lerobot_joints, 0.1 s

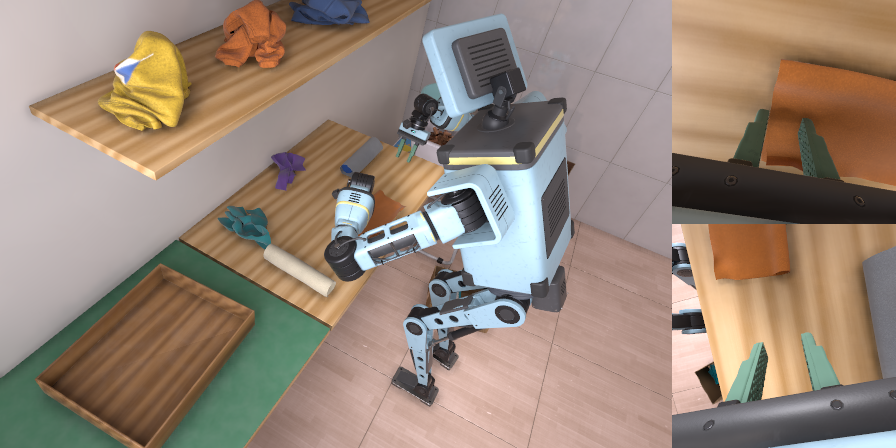R joints 61 48 -33 121 -104 95 138, 431 -209 122, 2 38 -93, 100 6 5, 37. L joints 75 40 -70 117 60 -94 68, 402 156 21, -1 -4 -100, -3 -100 4, 32. Torso joints 397. Base. Camera -97 1198 1149, 35 -63 -69, -82 -57 10
{"right_j1.pos": 61.3, "right_j2.pos": 47.7, "right_j3.pos": -33.1, "right_j4.pos": 120.8, "right_j5.pos": -103.6, "right_j6.pos": 95.3, "right_j7.pos": 138.2, "right_grip.pos": 33, "left_j1.pos": 75.5, "left_j2.pos": 39.8, "left_j3.pos": -69.9, "left_j4.pos": 117.4, "left_j5.pos": 59.6, "left_j6.pos": -94.4, "left_j7.pos": 68.5, "left_grip.pos": 29, "t1.pos": 396.9, "forward.pos": 0.0, "left.pos": 0.0, "turn_left.pos": 0.0}

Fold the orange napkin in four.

{"right_j1.pos": 61.3, "right_j2.pos": 47.7, "right_j3.pos": -33.1, "right_j4.pos": 120.8, "right_j5.pos": -103.6, "right_j6.pos": 95.3, "right_j7.pos": 138.2, "right_grip.pos": 33, "left_j1.pos": 75.2, "left_j2.pos": 39.8, "left_j3.pos": -70.1, "left_j4.pos": 117.0, "left_j5.pos": 59.2, "left_j6.pos": -94.0, "left_j7.pos": 68.2, "left_grip.pos": 29, "t1.pos": 396.8, "forward.pos": 0.0, "left.pos": 0.0, "turn_left.pos": 0.0}
